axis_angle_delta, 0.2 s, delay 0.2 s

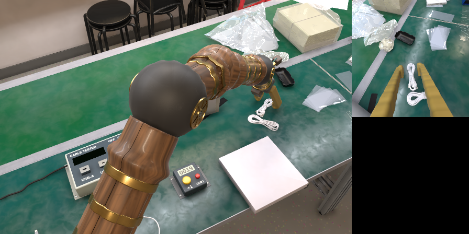R 1051 620 36, 47 24 -85, 46 -89 0, 52. Camera 363 -54 994, 26 60 -76, 90 -43 -3

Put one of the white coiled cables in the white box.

position: 0.0 0.0 -1.0
